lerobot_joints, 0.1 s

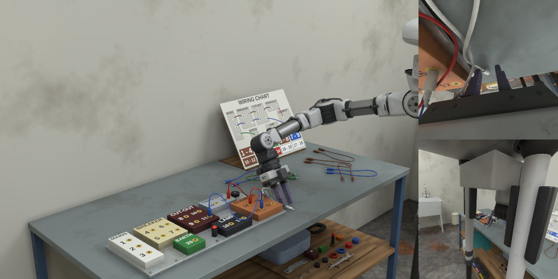R joints -6 77 -96 84 109 -83 87, 488 432 23, -52 1 -85, 1 -100 -1, 30. Torso joints 668. Base. Camera -545 1742 772, 70 -65 -30, -68 -73 -2
{"j1.pos": -6.4, "j2.pos": 76.9, "j3.pos": -95.7, "j4.pos": 84.4, "j5.pos": 109.4, "j6.pos": -82.8, "j7.pos": 87.2, "grip.pos": 27, "t1.pos": 668.3, "forward.pos": 0.0, "left.pos": 0.0, "turn_left.pos": 0.0}

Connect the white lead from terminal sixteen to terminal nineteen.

{"j1.pos": -4.7, "j2.pos": 76.5, "j3.pos": -95.7, "j4.pos": 86.9, "j5.pos": 108.3, "j6.pos": -80.4, "j7.pos": 87.1, "grip.pos": 27, "t1.pos": 668.4, "forward.pos": -0.1, "left.pos": 0.1, "turn_left.pos": 0.0}
